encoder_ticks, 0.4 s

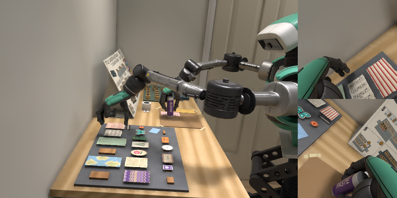R joints 108 30 -93 99 -112 67 -128, 566 6 54, -7 -3 -100, 92 39 -7, 24, tips 15 26 124, 23 65 125, 6 64 125, -10 43 56, -22 42 51. L joints 107 50 -91 79 61 -70 57, 690 320 66, -1 2 -100, -92 -39 0, 76, tips 15 -1 124, 24 -92 125, 6 -92 125, -10 -40 66, -21 -39 59. Torso joints 156. Base. Camera 221 1129 440, 36 -89 -28, -92 -39 6
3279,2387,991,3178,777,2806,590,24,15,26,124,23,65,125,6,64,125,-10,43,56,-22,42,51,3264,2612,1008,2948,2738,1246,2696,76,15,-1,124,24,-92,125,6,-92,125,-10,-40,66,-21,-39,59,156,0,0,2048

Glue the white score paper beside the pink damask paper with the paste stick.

3277,2388,989,3180,775,2804,592,9,16,42,120,22,55,122,6,58,123,-10,42,56,-22,42,51,3256,2612,1006,2944,2731,1257,2698,76,15,-2,124,24,-93,125,6,-92,125,-10,-40,66,-21,-39,59,156,0,0,2048
